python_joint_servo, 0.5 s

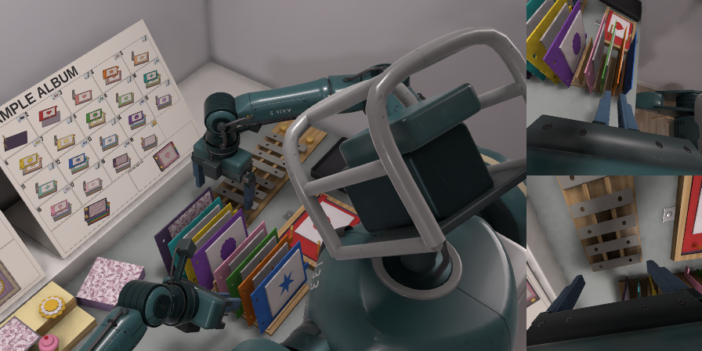R joints 85 34 -95 80 -93 80 -53, 537 -180 68, 1 1 -100, -98 -17 -1, 110. L joints 69 51 -88 127 91 -43 -13, 323 24 104, -7 -72 -69, -97 -11 21, 14. Torso joints 375. Base. Camera -147 456 1037, 48 -53 -70, -74 -67 0
right.servo_j([1.477, 0.585, -1.663, 1.393, -1.622, 1.404, -0.930])
right.gripper.move(0.110)
left.servo_j([1.201, 0.895, -1.539, 2.210, 1.592, -0.759, -0.220])
left.gripper.move(0.014)
torso.move(0.375)
base.move(0.000, 0.000, 0.000)

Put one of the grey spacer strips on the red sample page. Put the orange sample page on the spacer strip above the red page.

right.servo_j([1.459, 0.586, -1.668, 1.391, -1.634, 1.385, -0.930])
left.servo_j([1.185, 0.859, -1.554, 2.193, 1.545, -0.744, -0.192])
